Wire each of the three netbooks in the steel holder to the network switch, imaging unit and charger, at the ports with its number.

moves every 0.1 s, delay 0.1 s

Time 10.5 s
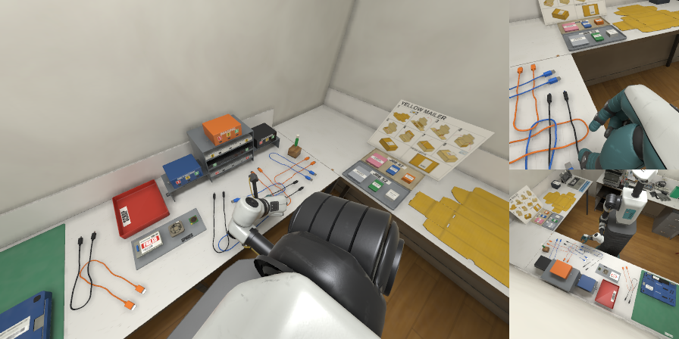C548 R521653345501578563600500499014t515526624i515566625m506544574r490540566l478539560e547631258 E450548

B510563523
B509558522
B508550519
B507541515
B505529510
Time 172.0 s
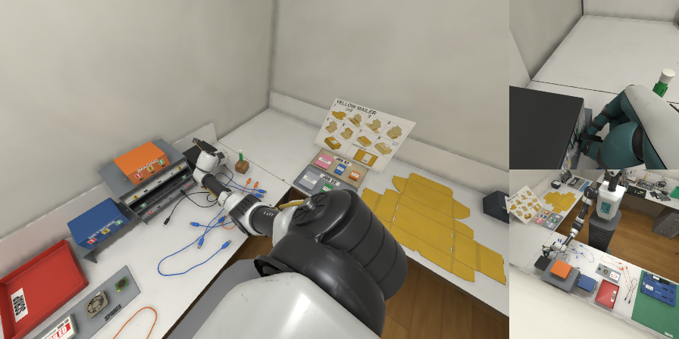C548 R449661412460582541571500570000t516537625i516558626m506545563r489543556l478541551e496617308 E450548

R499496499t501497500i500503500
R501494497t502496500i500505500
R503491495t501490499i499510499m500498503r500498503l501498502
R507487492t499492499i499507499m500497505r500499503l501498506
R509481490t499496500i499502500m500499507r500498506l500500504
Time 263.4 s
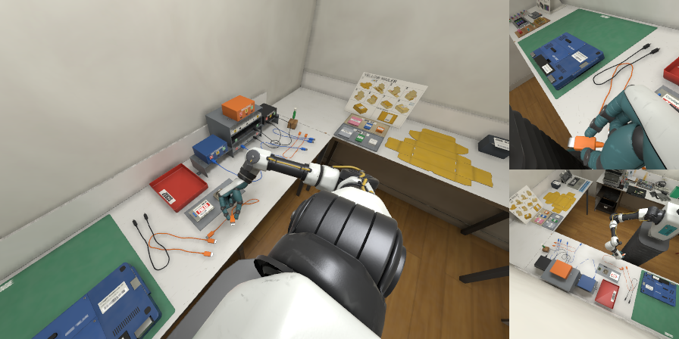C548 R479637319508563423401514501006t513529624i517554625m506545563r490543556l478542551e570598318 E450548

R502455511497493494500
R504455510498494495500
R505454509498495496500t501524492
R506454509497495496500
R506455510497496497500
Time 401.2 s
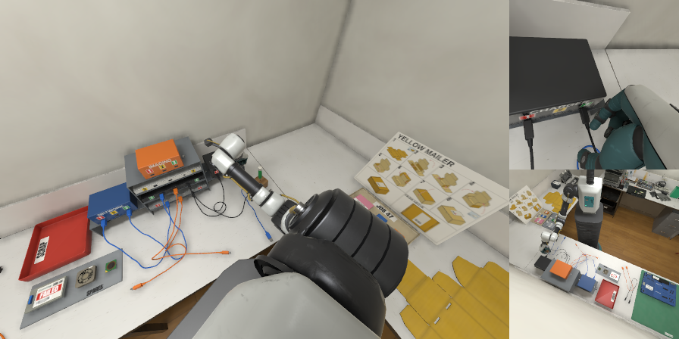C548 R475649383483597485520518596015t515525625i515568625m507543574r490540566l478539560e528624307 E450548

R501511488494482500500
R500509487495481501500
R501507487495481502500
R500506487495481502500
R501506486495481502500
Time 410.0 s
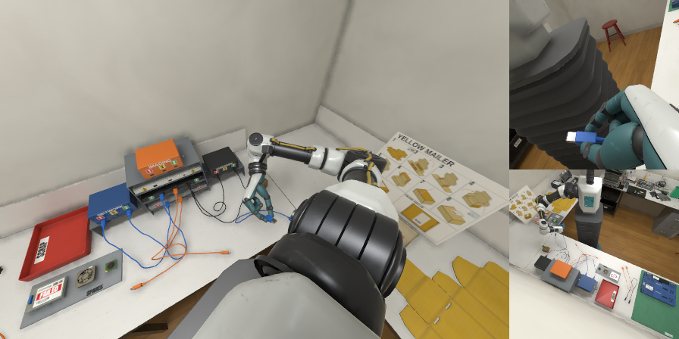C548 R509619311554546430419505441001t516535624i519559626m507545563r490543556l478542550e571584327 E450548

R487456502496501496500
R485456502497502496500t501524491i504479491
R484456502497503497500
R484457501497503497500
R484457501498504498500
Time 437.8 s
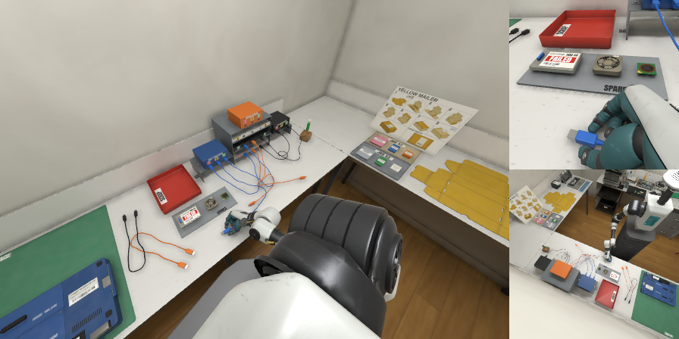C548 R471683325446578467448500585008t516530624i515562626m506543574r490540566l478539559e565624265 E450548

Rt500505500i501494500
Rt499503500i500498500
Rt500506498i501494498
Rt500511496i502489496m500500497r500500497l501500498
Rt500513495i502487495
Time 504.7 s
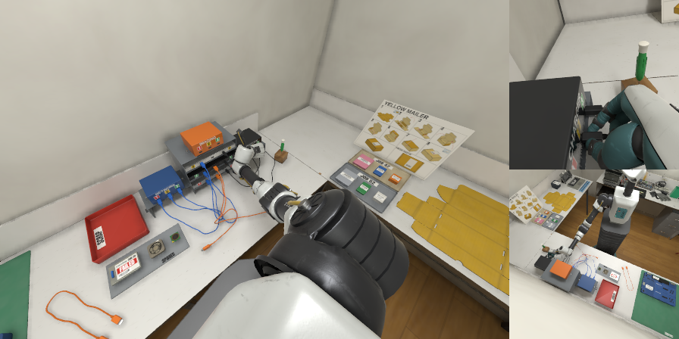C548 R498662432471573562590499543000t512541622i516560625m507545563r490543556l478542551e519616319 E450548

R501497503495485497500t513523489i507467483
R502497502495486497500t513523490i507469485
R502497500497490498500t511524489i506471486
R502497497t511524489i506472487
Rt509524489i505473487
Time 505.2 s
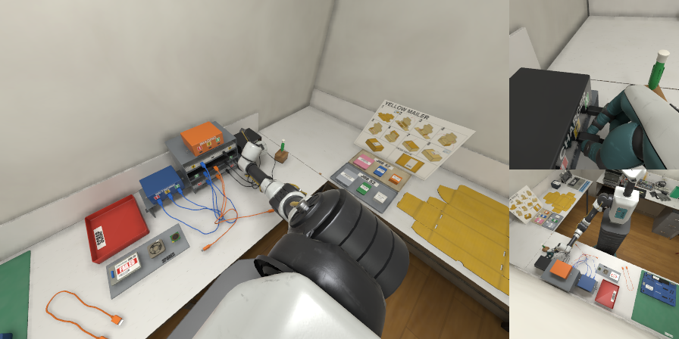C548 R499662432464578551581499559000t516537624i516558625m507545563r490543556l478542551e526617318 E450548

Ri505474487
Rt507523490
Ri505473487
Rt505518493i503479491
R500497499t502506498i501493498
R499497500t500499500i500501500
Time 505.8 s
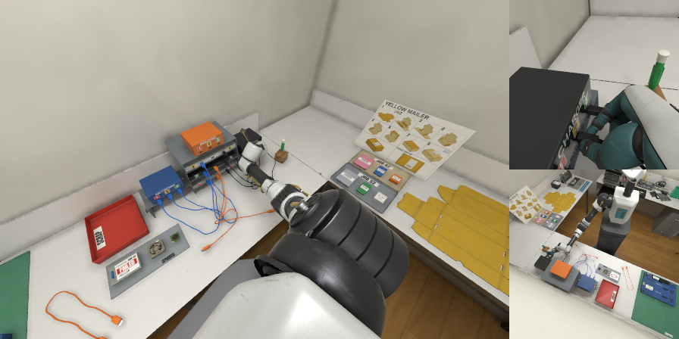C548 R500662431464578551581499559000t518537624i517558625m507545563r490543556l478542551e528617317 E450548

Rt500497500i498503500
Rt501496500i499505500
R501496497t500491500i499508500m500498503r500498504l501498502
R504492494t498493500i499506500m499499507r500499504l500499503
R507486491i499503500m499499509r500498507l501498506
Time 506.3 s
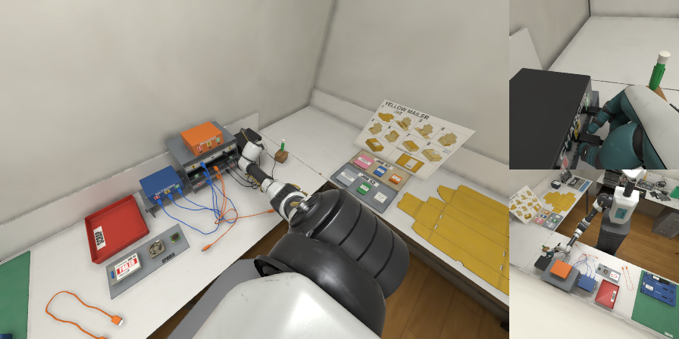C548 R499661431464578551581499559008t518531624i516564626m507544564r490542557l478541551e528617317 E450548

R508482488t498497500i499503500m500500503
R505482487498495500500m500500502r500500503l500500502
R502486487497490499500m500500502r500500502l500500502
R499490488495485498500r500500502
R496494488495482497500m500500502
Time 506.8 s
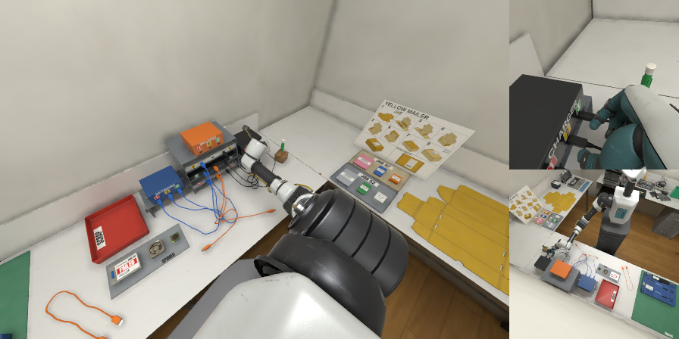C548 R502654426461579547577500564016t515525624i515569626m506543571r490541564l478540557e538617315 E450548

R495495489495481497500m500501502r500500501l501500501
R494497488495481497500r500500501
R494496488495481497500
R493496488496481497500
R494495487496481497500
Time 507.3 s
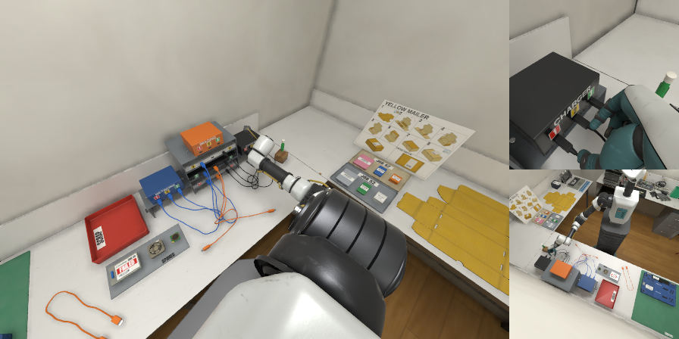C548 R499653419453585523550504587017t515525624i515570626m506544574r490540566l479539559e552612316 E450548

R494495486496481497500
R494494485495481497500
R494494484495481497500
R494493483495481497500
R495493482495482497500
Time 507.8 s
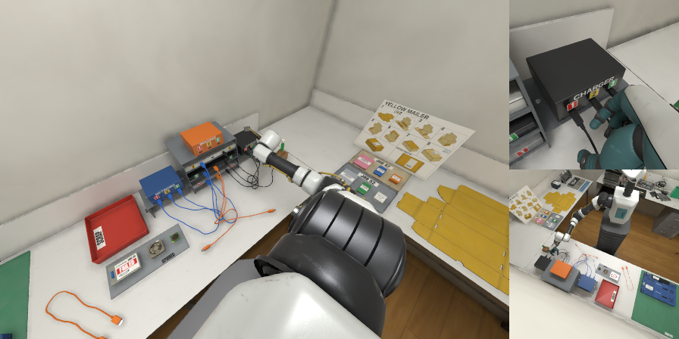C548 R496651411454589501519509598017t515525624i515570626m506544574r490540566l479539559e560605319 E450548

R494493480495482497500
R495493479495481497500
R495494478495481497500
R495493478495481497500
R495495477495481497500
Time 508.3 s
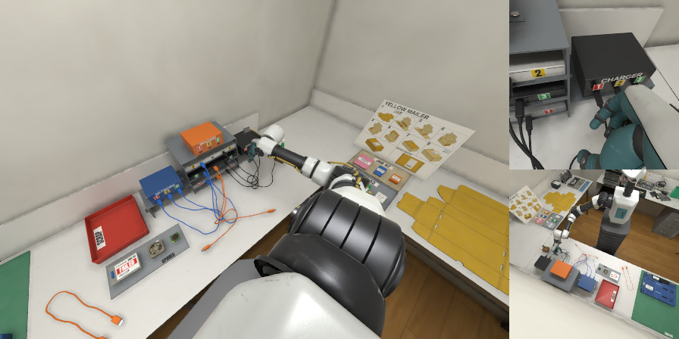C548 R493649400462590479487517598017t515525624i515570626m506544574r490540566l479539559e566596322 E450548

R496495477495481498500
R496496475495481498500
R496497474495481499500
R496499474495481500500
R497500474496481501500
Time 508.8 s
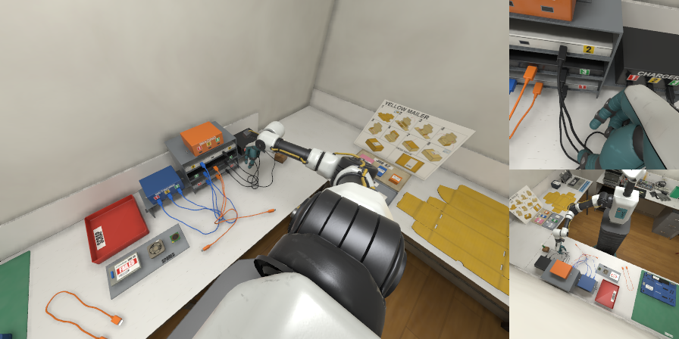C548 R492647389474589462459525588017t515525624i515570626m506544574r490540566l479539559e569591324 E450548

R497500474496481501500
R497501474496481502500
R497502474497481503500
R497504474497481503500
R497504474497481504500
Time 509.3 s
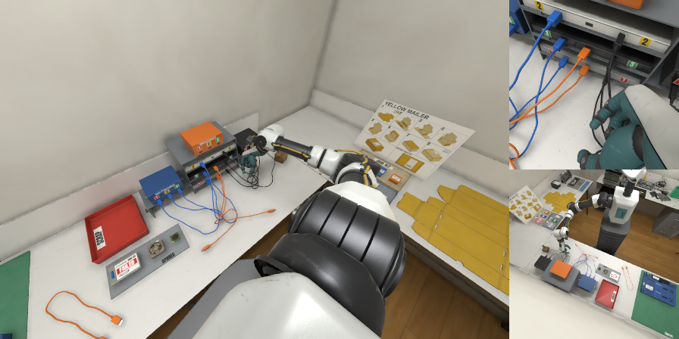C548 R491649375487585450432529567017t515525624i515570626m506544574r490540566l479539559e570589325 E450548

R497505474497482505500
R498506474498482505500
R499507473498481505500
R499507473498481505500
R499508473497482505500
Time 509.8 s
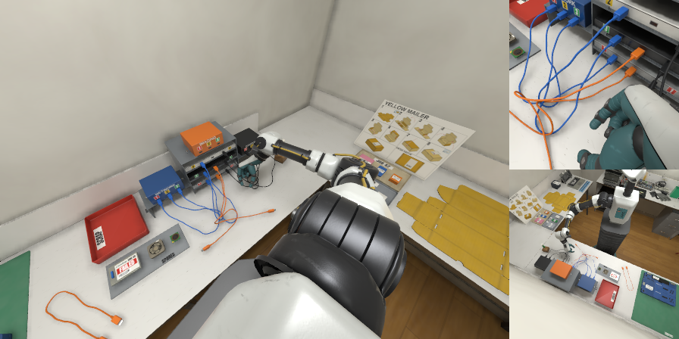C548 R491652362498583444412525540017t515525624i515570626m506544574r490540566l479539559e569593323 E450548

R500508474497482505500
R501507473497481505500
R501506473497481505500
R502505474496482505500
R502504475496482505500
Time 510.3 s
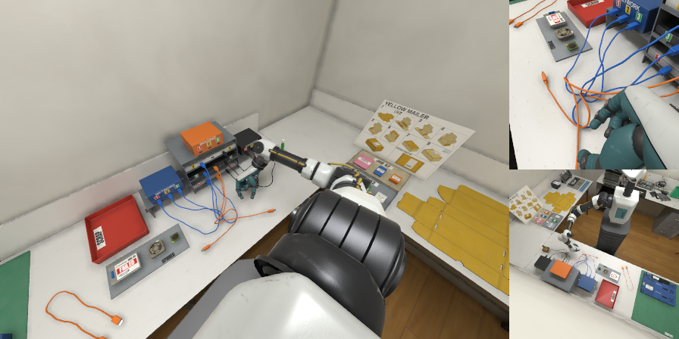C548 R492656348510580441402517507017t515525624i515570626m506544574r490540566l479539559e565600320 E450548

R503502475496481505500
R504499477496482506500
R504497479496483507500
R503496482497486507500
R502495486498489506500
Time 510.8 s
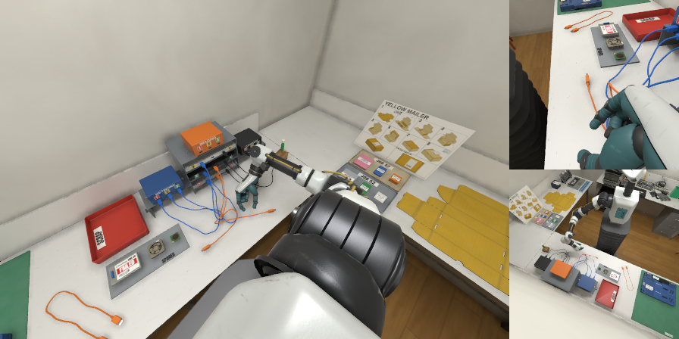C548 R494657337520578440403506475017t515525624i515570626m506544574r490540566l479539559e562605317 E450548

R501496492499494503500
hold
hold
R499498500500500500500
B500500501
B500504508
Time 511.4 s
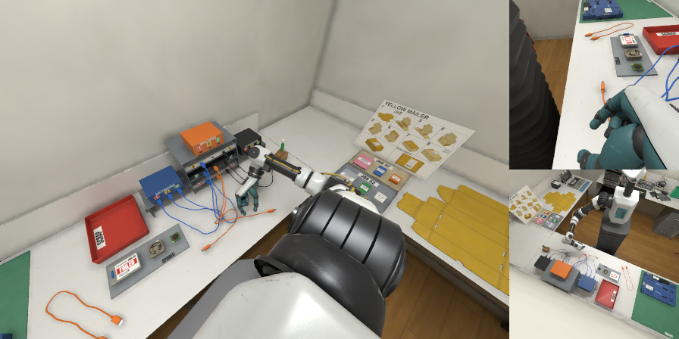C548 R495657333522578441406500465017t515525624i515570626m506544574r490540566l479539559e561606317 E450548

B500511523
B501520540
R497498497 B501527554
B500532564
B500535572
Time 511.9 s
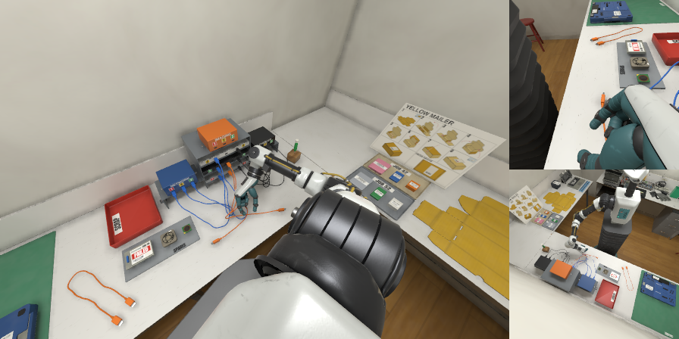C549 R494656332522578441406500465017t515525624i515570626m506544574r490540566l479539559e560606316 E450548

B500535574
B500534572
B500531564
B500527555
B500520541
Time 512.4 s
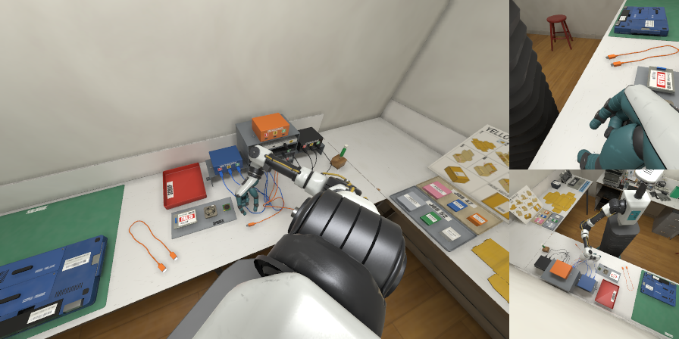C548 R495657333522578441406500465017t515525624i515570626m506544574r490540566l479539559e562606317 E450548

B500512525
B501505512
B505503513
B511506526
B517511543
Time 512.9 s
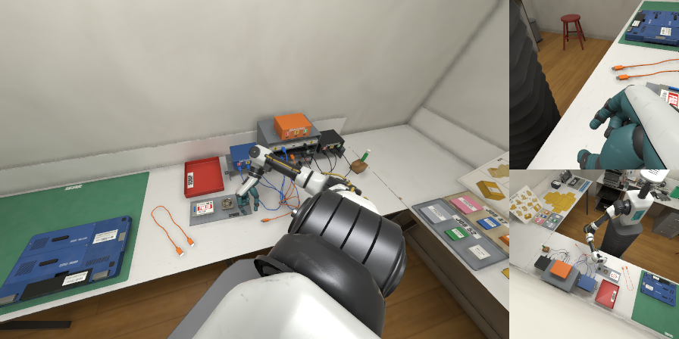C548 R495657334522578441406500465017t515525624i515570626m506544574r490540566l479539559e561606318 E450548

B522516557
B526519567
B528521573
B527521574
B526520571
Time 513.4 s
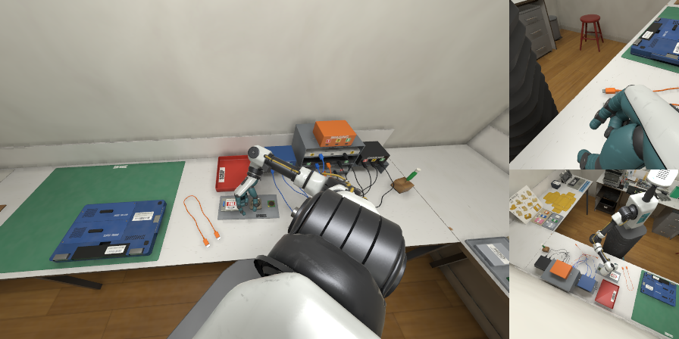C548 R494656333522578441406500465017t515525624i515570626m506544574r490540566l479539559e561606316 E450548

B523517564
B519514552
B514510537
B508505520
hold
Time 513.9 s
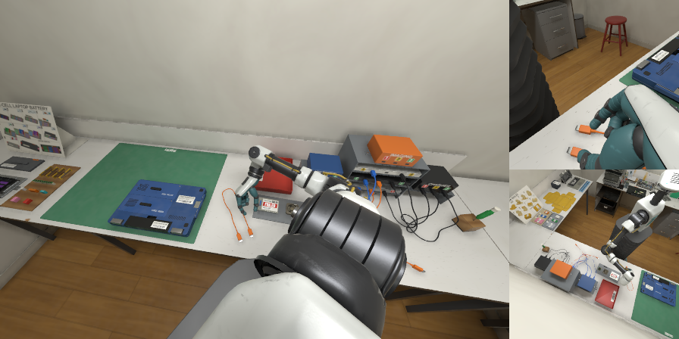C548 R496657333522578441406500465017t515525624i515570626m506544574r490540566l479539559e563606317 E450548

hold
hold
hold
hold
hold
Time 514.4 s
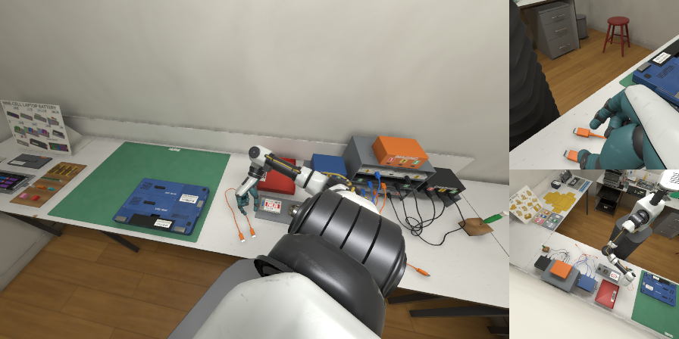C548 R495657333522578441406500465017t515525624i515570626m506544574r490540566l479539559e560606317 E450548

hold
hold
hold
R500505500
R499514500
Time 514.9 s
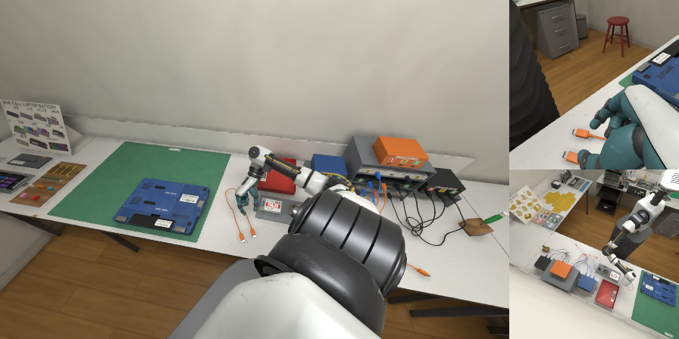C548 R495657333522578441406500465017t515525624i515570626m506544574r490540566l479539559e561607317 E450548

R498525500
R497531500
R498529500
R498523499500499500500
R499516498
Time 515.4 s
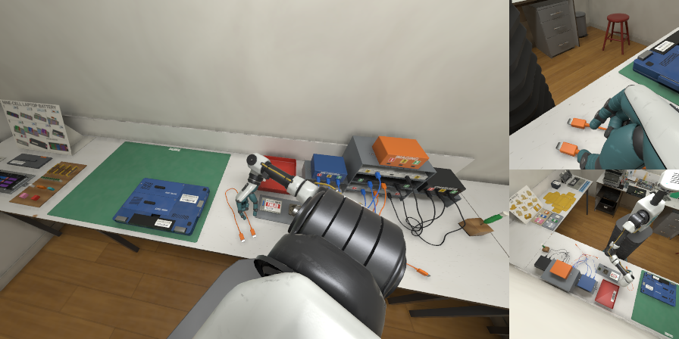C548 R494670334522578441406500465017t515525624i515570626m506544574r490540566l479539559e552615312 E450548

R499510498
R500504499
hold
R500499499
hold
hold
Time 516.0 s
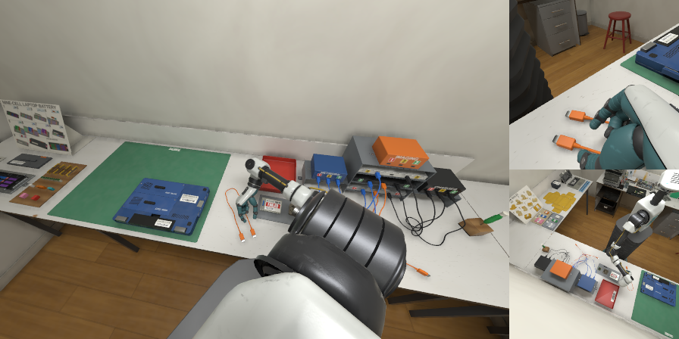C548 R494674333522578441407500464017t515525624i515570626m506544574r490540566l479539559e550617311 E450548

hold
hold
R499499500
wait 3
R502503492
R504509484500501500500
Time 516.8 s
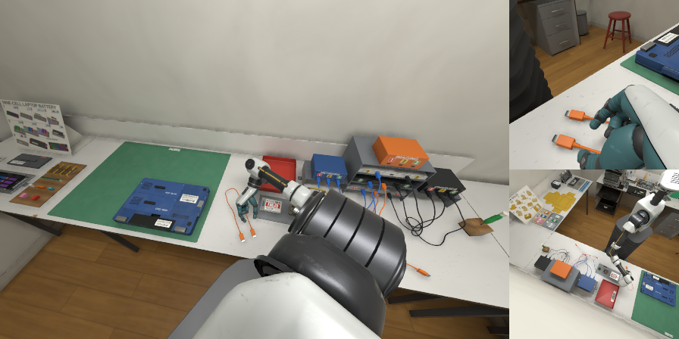C548 R494674334522578441407500464017t515525624i515570626m506544574r490540566l479539559e550617311 E450548

R505512480
R505511481
R504511485
R503511489
R501509493
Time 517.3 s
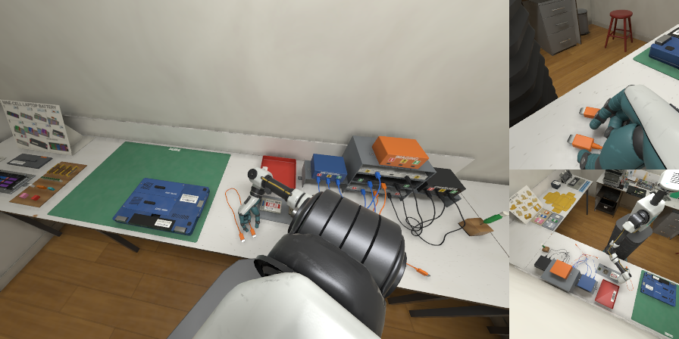C548 R497681325522578441406500465017t515525624i515570626m506544574r490540566l479539559e554619306 E450548

R500506496
R499503499
R499500500
hold
Rt499500500
Rt499504500i500495500
hold
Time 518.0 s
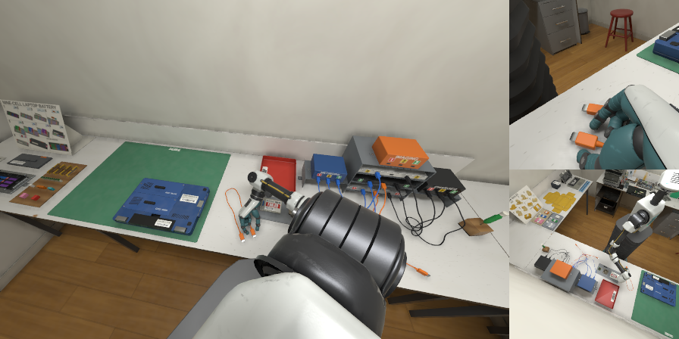C548 R497683324522578441406500465017t516524624i515569626m506544574r490540566l479539559e553620304 E450548

Rt499504500i500494500
Rt499504500i500494500
Rt499504500i500494500
Rt499504500i500493500
Rt499504500i501493500
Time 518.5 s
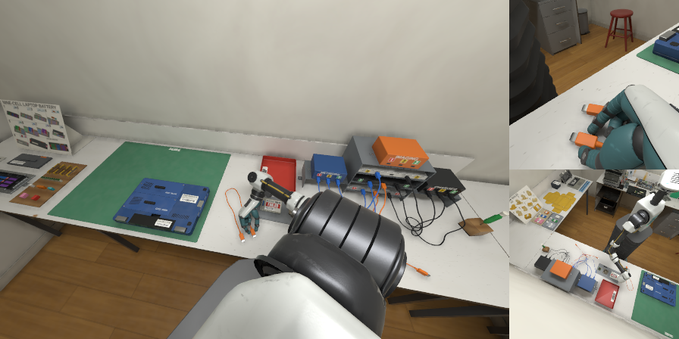C548 R497683324522578441406499465008t516530625i515561626m506544574r490540566l479539559e553620304 E450548

Rt499500500
Rt500506498i501492497m500500499r500500499
Rt500511496i502488495m500500497r500500497l500500498
Rt500516495i502485494
R500497499m500500497r500500497l501500497
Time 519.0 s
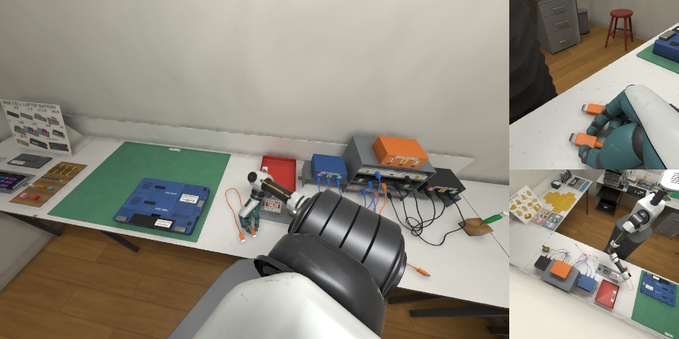C548 R497683324522578441406500465005t516531624i516558626m506544572r490540564l479539558e553620304 E450548

R500494499t500514496m500500497r500500497
Rt501513497i502488496m500500497l501501498
R499496500t501508498i501492497m500500497r500500497l500500498
Rt501507498i501494498m500500497l500500498
Rm500500497r500501497l500500498
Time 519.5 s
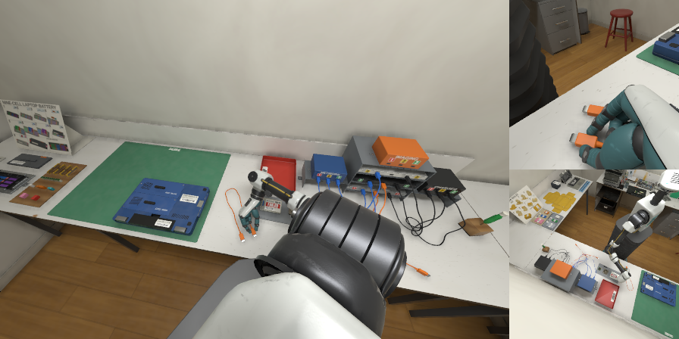C548 R497682324522578441406500465005t515531624i516558626m507544568r490540560l479540554e554619304 E450548

R499498499t501509498i501491498m500500497l500501499
R499494499t502510497i502489496m500500497l500501499
R498487500499500499500r500501498l500501499
R497474501498500498500t501511497m500501498l500501499
R495463501497500498500l500501499
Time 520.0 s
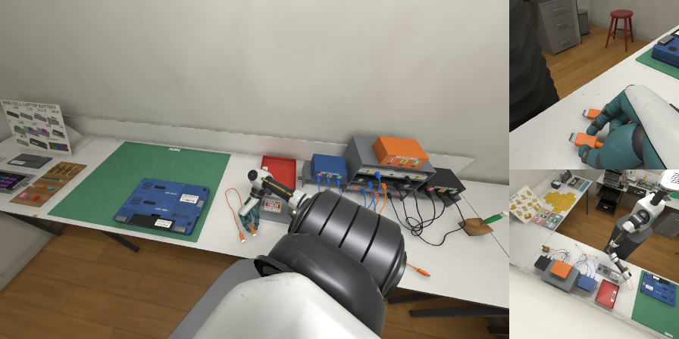C548 R497679324522577440406500465005t516531624i516558625m507544564r490542557l479541552e555618305 E450548

R495458501496500498500r499501499l500501499
R494457501495500497500t501512497
R494456502495500497500t501514496i502486495
R494456501496501497500t501511497i501490497
R494457501496501497500t501512497i502489497
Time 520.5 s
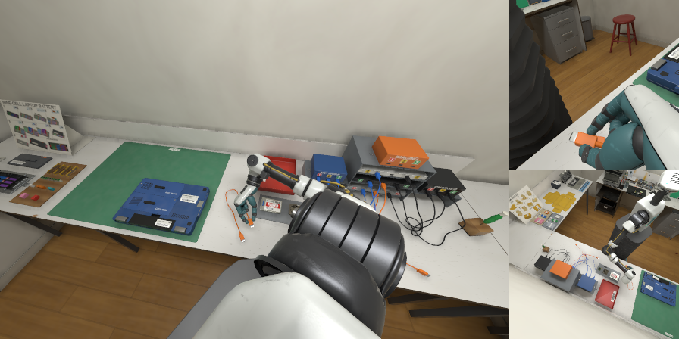C548 R494657325526572435406502465005t516531624i516558625m507545563r490543556l478542551e560611313 E450548

R493457501496500497500t501514496i502486495
R493457501496500498500t501511497i502488496
R493457500496501498500t501510497i502489496
R493456500496501497500
R493457500496501497500t501511497i502488496
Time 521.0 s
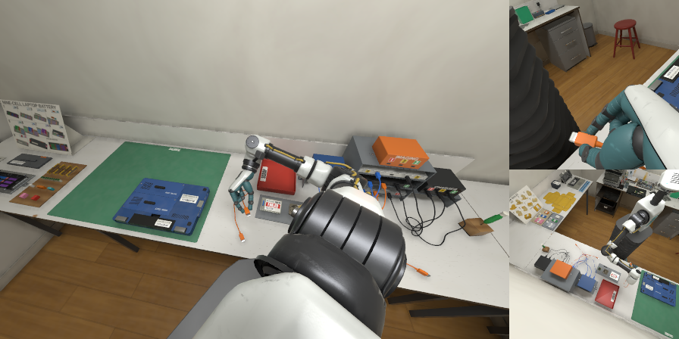C548 R491636325528566431406504466005t516532624i516559626m507545563r490543556l478542551e564599322 E450548

R493457499496501497500t501510497i501489496
R493457498496501498500
R493457498496501498500
R493458497497501498500
R493458496497501497500
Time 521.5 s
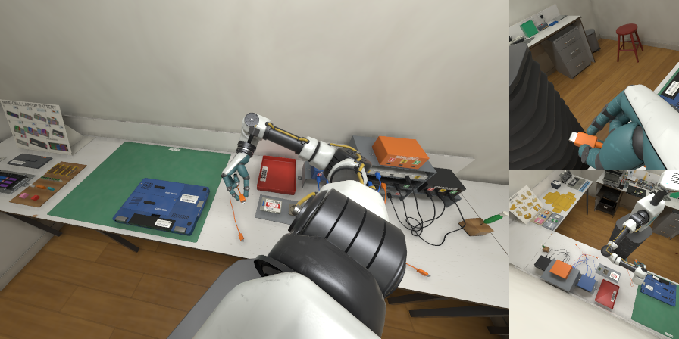C548 R488614325530560426406506467006t516531624i516558625m507545563r490543556l478542551e564589329 E450548

R493458495496501497500
R492457495496502498500
R492457494497502498500t501511497i502490497
R492457493497502498500
R491458492497503499500
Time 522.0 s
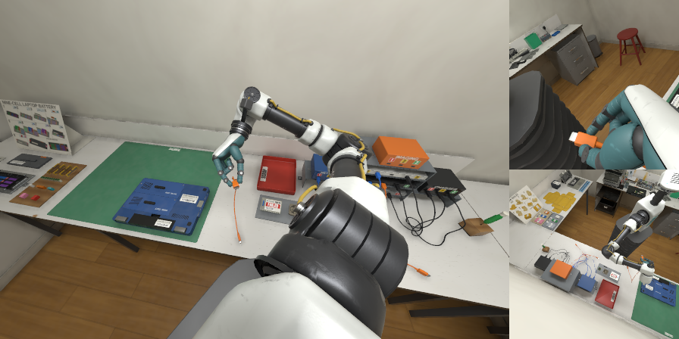C548 R485592323530555422405508469006t516531624i516558626m507545563r490543556l478542551e563581334 E450548

R490458492497504499500t501512497i501488496
R490458491497504499500
R490458489497504500500i502488496
R489459489497505500500t501510497i502489496
R488460488497506500500
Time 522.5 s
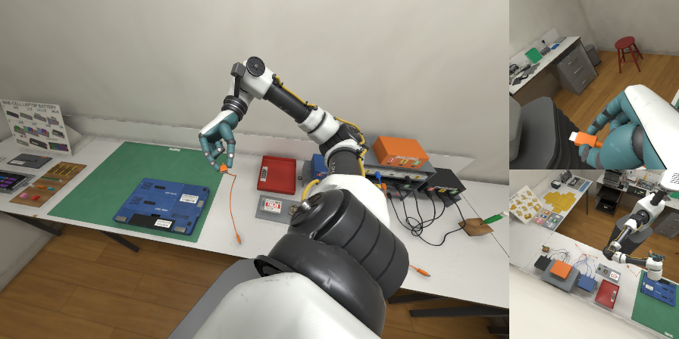C548 R480571318525552418403508475005t516532624i516559626m507545563r490543556l478542551e560575337 E450548

R488460488498506501500t501513496i502487495
R488460487498506502500t501511497i501490497
R487459487497507502500
R486460486497508502500t502512497i502489497
R486462486497508503500i502488496
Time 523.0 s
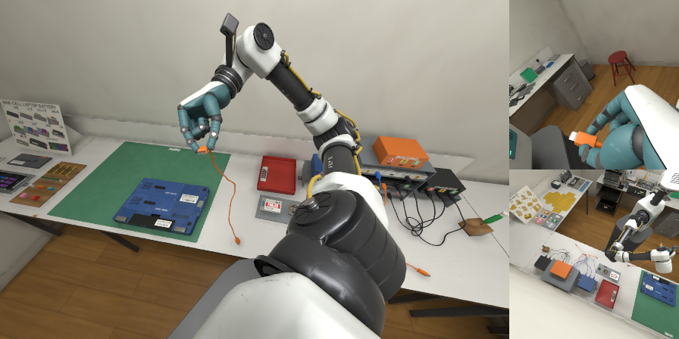C548 R474551312515549414401505486005t516532624i516559626m507545563r490543556l478542551e555572340 E450548

R488467488498507503500t501513496i502485495
R491473490498506502500t501515495i503483494
R493480493498505501500t501518494i503481493
R494485494499503501500t502520493i504479491
Rt502522492i504477490
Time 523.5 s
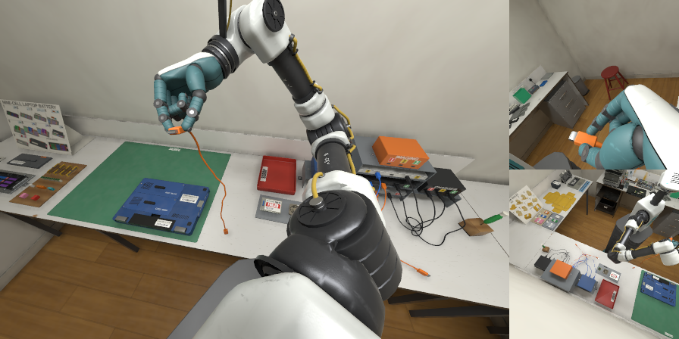C548 R469538308504546411400501497005t517532624i516558626m507545563r490543556l478542551e550570343 E450548

R498496498t501515495i503484494
Rt501510497i499489496r500501499
R499498499500501500500
Rt502510497i500490496
hold
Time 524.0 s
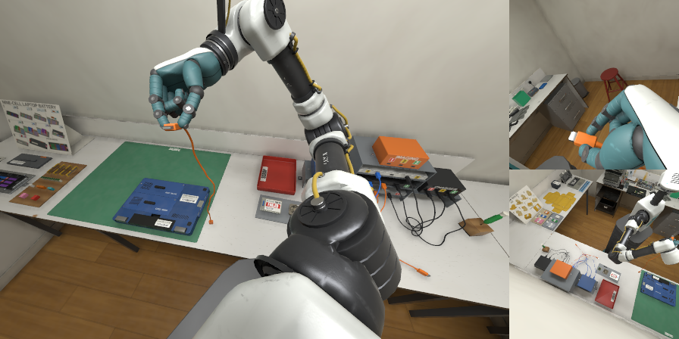C548 R468536307502546411400501498005t516531624i516558626m507545563r490543556l478542551e549570343 E450548

hold
hold
R498499498
hold
hold
